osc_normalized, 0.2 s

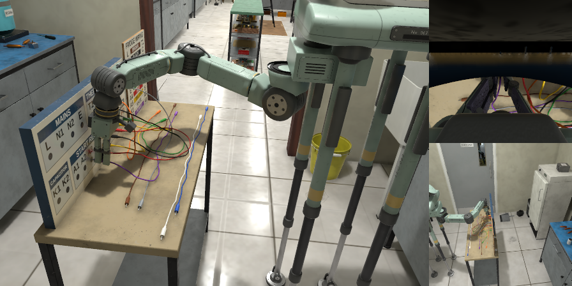R 759 178 855, 17 0 -98, -1 -100 0, 10. Base. Camera 364 1019 1410, 6 -87 -49, -99 -10 4

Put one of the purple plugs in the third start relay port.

[0.031, 0.001, 0.001, 0.000, 0.000, 0.000, 0.99, 0.000, 0.000, 0.000]
